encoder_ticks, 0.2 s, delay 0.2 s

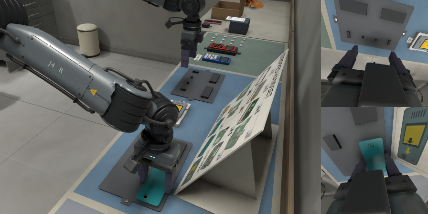R joints 2 21 -16 71 -43 -59 -34, 368 -282 23, 0 0 -100, 100 -2 0, 58. L joints -24 -1 6 106 -11 -82 5, 279 266 112, 0 0 -100, -2 -100 0, 94. Torso joints 731. Base. Camera 532 -689 540, -30 77 -56, 93 37 2
2066,2285,1867,2852,1558,1375,1664,58,1769,2038,2113,3259,1920,1115,2100,94,731,0,0,2048

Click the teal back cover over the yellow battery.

2050,2279,1895,2901,1515,1338,1693,51,1769,2038,2114,3259,1920,1115,2100,94,731,0,0,2048
